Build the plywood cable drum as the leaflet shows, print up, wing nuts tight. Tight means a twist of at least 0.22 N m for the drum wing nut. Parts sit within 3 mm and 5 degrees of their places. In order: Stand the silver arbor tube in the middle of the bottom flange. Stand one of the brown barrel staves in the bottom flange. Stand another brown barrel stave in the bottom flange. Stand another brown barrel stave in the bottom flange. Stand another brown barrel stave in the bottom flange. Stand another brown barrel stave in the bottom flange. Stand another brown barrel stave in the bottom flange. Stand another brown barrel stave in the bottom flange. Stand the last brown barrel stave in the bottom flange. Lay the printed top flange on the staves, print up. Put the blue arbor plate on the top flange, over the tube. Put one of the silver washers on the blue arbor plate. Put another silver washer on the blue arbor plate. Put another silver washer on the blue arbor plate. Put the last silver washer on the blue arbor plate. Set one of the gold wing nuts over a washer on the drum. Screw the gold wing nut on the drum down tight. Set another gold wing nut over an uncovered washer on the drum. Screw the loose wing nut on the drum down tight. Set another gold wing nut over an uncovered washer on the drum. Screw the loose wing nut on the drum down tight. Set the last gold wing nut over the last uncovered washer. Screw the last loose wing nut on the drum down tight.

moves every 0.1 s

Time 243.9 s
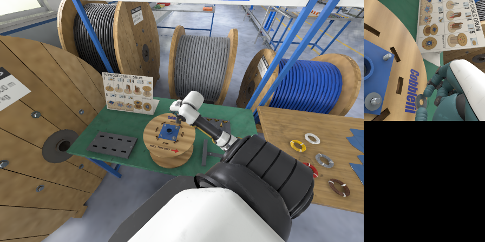C551 R493640369513597520416500554009t518529607i518562608m506543568r490541560l479540554e563621298 E459551

B472474573
B473475570
B476478563
B479481556
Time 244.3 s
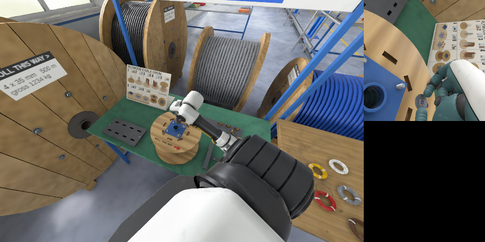C551 R493640368513597520416500554009t518529607i518562608m506544568r490541560l479540554e562621298 E459551

B482484547
B486488535
B490492524
B496496511
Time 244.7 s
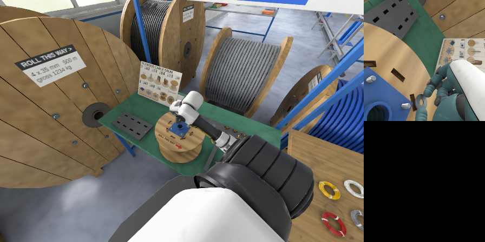C551 R492640368513597520416500554009t518529607i518562608m506544568r490541560l479540554e561622297 E459551

hold
hold
hold
hold
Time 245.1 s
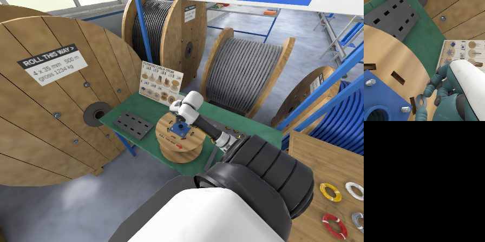C551 R493640368513597520416500554009t518529607i518562608m506544568r490541560l479540554e563622297 E459551

hold
hold
hold
hold
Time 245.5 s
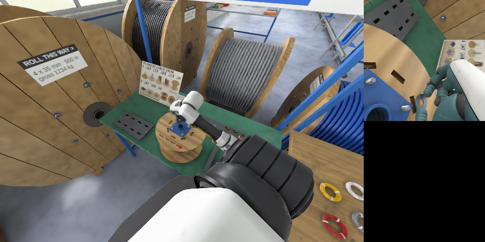C551 R493640368513597520416500554009t518529607i518562608m506544568r490541560l479540554e563621298 E459551

R500501499
R501502498
R502504498500501500500
R502504497
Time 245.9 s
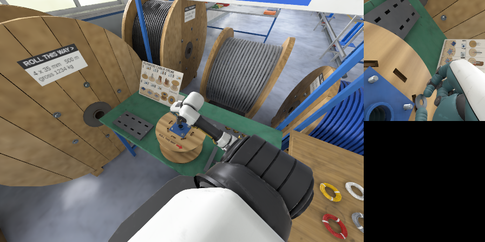C551 R494641368513597520416500554009t518529607i518562608m506544568r490541560l479540554e564621297 E459551

R502504497
R501503498
R500501499
hold
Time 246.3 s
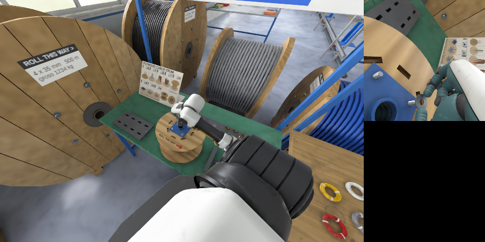C551 R495643367513597520416500555009t518529607i518562608m506544568r490541560l479540554e565621296 E459551

hold
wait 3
R500498500
hold
R499499499
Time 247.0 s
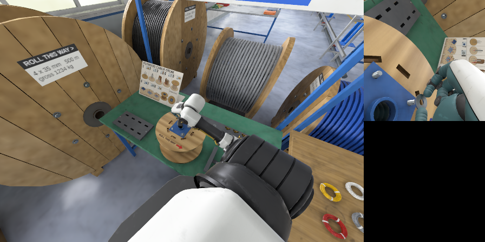C551 R495643368513597520416500555009t518529607i518562608m506544568r490541560l479540554e566620296 E459551

hold
hold
R498501499
R498503499
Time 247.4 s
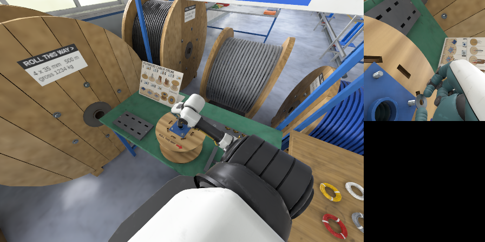C551 R495643367513597520416500555009t518529607i518562608m506544568r490541560l479540554e566621295 E459551

R498504500
R498504500
hold
R499501499
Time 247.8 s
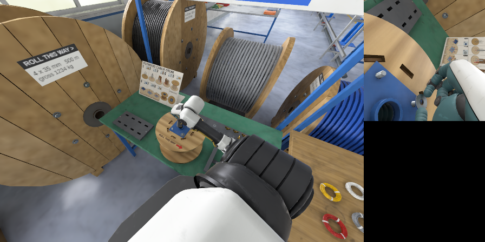C551 R494645367513597520416500555009t518529607i518562608m506544568r490541560l479540554e564622294 E459551

R499502499
R499504499
R499505499
R499506499
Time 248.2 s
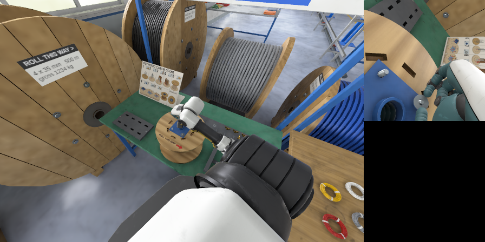C551 R494647367513597520416500555009t518529607i518562608m506543568r490541560l479540554e564623293 E459551

R499506499
R499504499
R499502499
hold
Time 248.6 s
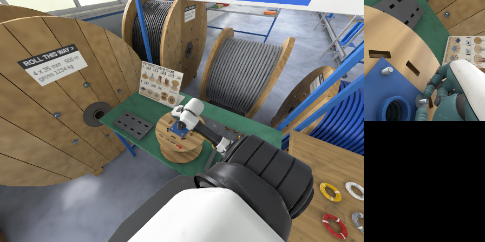C551 R494649367513597520416500555009t518529607i518562608m506543568r490541560l479540554e563624292 E459551

hold
hold
Rt500500499i500498499
Rt499500500i500499500
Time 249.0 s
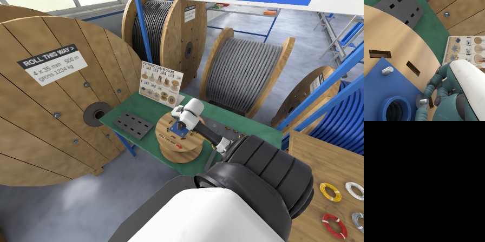C551 R494649367513597520416500555009t518529607i518562608m506544568r490541560l479540554e563624292 E459551

Rt500498500i500502500
Rt500496500i500505500
Rt500496500
hold
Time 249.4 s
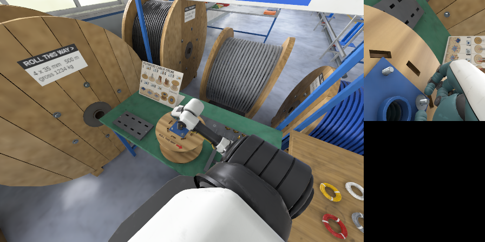C551 R495649367513597520416500555015t517525607i518567608m506543568r490541560l479540554e563624292 E459551

Ri500502500m500500502r500500502l500500501
Rm500500504l500500502
Rt500501500m500500505r500500503
Rm500500504l500500502
R499496500r500500502
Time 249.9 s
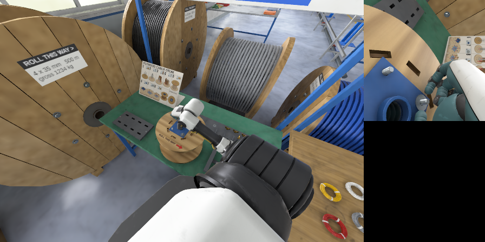C551 R495649367513597520416500555015t517525607i518568608m506543573r490541563l479540556e563624292 E459551

R499493500r500500502l500500502
R502490503500501500500m500500501
R507488509
R516488519499502501500r500499501l500500501
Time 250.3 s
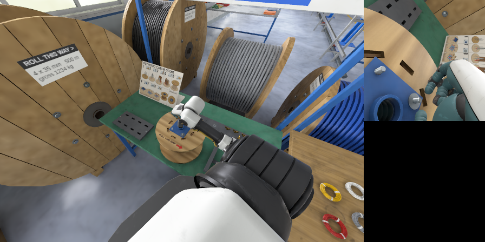C551 R496646369513597520417500555015t517526607i518568608m506543574r490541565l478540558e567620296 E459551

R526491530498503502500i499500500
R534498537497503502500l500499501
R539505540496504503500
R540514536496504504500
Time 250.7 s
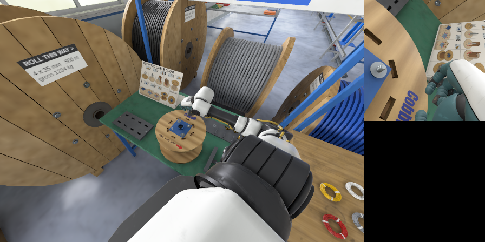C551 R509646383511598515419500559015t517526607i517568608m506543574r490540566l478539559e582598308 E459551

R540523530497504504500l501500500
R541532522497503503500
R542538513497503503500
R544542505497503503500
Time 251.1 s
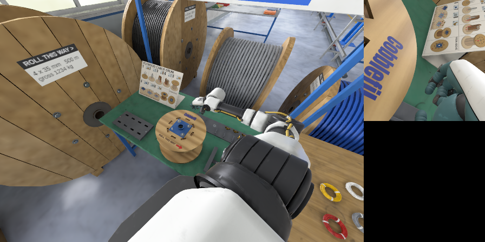C551 R527659393506599509422499563015t517526607i517568608m506543574r490540566l479539559e586592309 E459551

R544542500497502503500
R546541496497502503500
R547538494498502503500
R545534493498501502500
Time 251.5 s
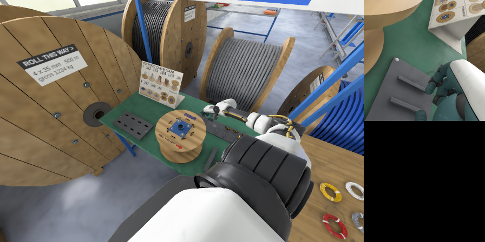C551 R546676393501600505425498566015t517526607i517568608m506543574r490540566l479539559e586593307 E459551

R540530493497501502500
R530522494498500502500
R520514495499500501500
R511506497
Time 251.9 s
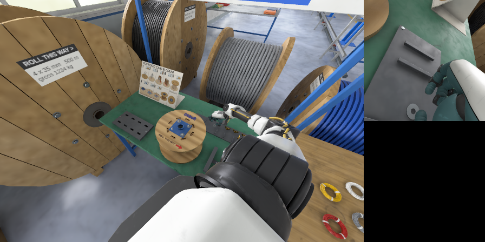C551 R560687391498600502425498566015t517526607i517568608m506543574r490540566l479539559e584597307 E459551

hold
hold
R498498499
hold
R499499499
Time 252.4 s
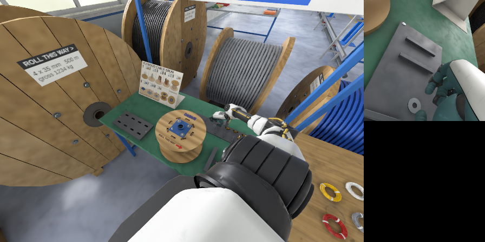C551 R561688391499600502425498566015t517526607i517568608m506543574r490540566l479539559e583597307 E459551

R499500498500497500500
R498503498499494500500
R498506498500494500500
R497509498500495500500
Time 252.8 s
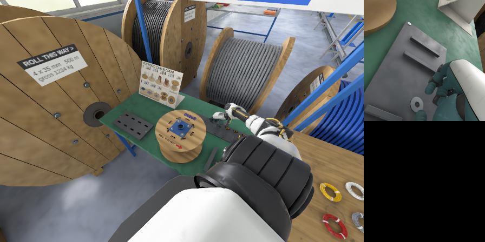C551 R561690390498600501421498562015t517526607i517568608m506543574r490540566l479539559e580599309 E459551

R498509498
R498507499500499500500
R499505498
R499502499
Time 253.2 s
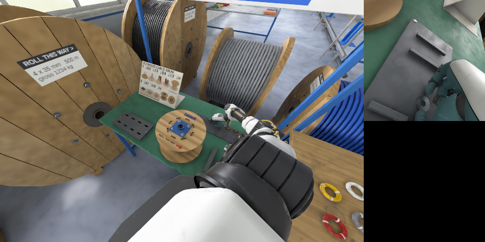C551 R561694390498600501420498559015t517526606i517568608m506543574r490540566l479539559e576603310 E459551

R499502498
hold
hold
R499501498t500505500i501495500
R499500498
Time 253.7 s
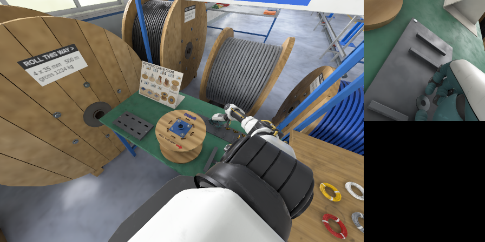C551 R561694391498600501420498559012t517528606i518566607m506543574r490540566l479539559e576603311 E459551

hold
Ri500496501
R499499498t500499500i500499500
Rt500501499i500497499m500500497r500500498l500500498
Rr500500497
Rt500504499i500496499m500500497l501500497
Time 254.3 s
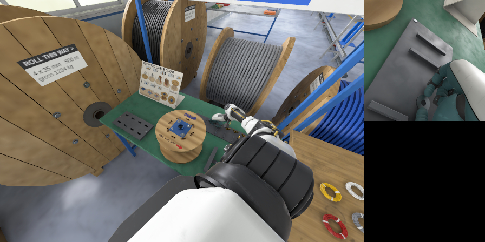C551 R561694390498600501420498559009t517529606i518563607m506543572r490540564l479539558e576603310 E459551

R499498498t500503499m500500497r500500497
R499495499m500500497r500500497l501500498
R499492499m500500497r500500497l500500498
R496485500
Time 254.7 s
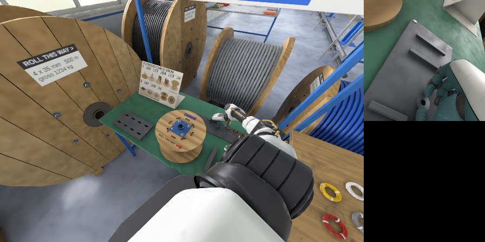C551 R561693390498600501420498560009t517530606i518563608m506543568r490540561l479539555e577602310 E459551

R491479501t500501499i501497498m500500497r500501498l500501498
R482474502m500501499l500501499
R472470504500499500500r499501500l500501500
R464466505i500497499m500500501
